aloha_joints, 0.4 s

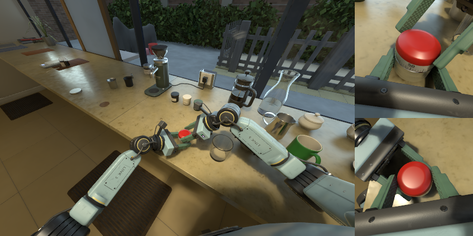R joints 23 36 -26 114 -117 72 -22, 453 -133 60, 34 61 -71, 87 -49 -1, 61. L joints 26 6 -44 86 -113 45 -48, 454 -129 19, 23 -90 -37, -97 -25 0, 61. Torso joints 370. Camera 103 -18 488, 72 -16 -67, -21 -98 0
[0.456, 0.111, -0.760, 1.496, -1.977, 0.792, -0.830, 0.55, 0.393, 0.628, -0.461, 1.984, -2.050, 1.255, -0.385, 0.55, 0.370]

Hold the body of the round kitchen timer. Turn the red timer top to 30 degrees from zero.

[0.457, 0.111, -0.760, 1.494, -1.976, 0.791, -0.831, 0.71, 0.392, 0.628, -0.461, 1.982, -2.049, 1.254, -0.387, 0.68, 0.370]
